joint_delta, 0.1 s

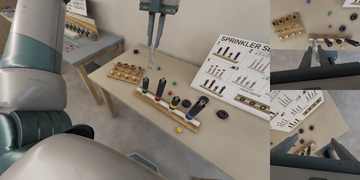R joints 142 40 -128 82 -53 96 -93, 603 -348 418, 0 0 -100, -83 -55 0, 128. L joints 122 36 -96 100 117 -98 64, 558 177 357, 0 1 -100, 0 -100 -1, 24. Torso joints 649. Base. Camera 123 36 569, 56 31 -77, 48 -88 0

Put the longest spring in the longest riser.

L517448521518538512573476 B500500500
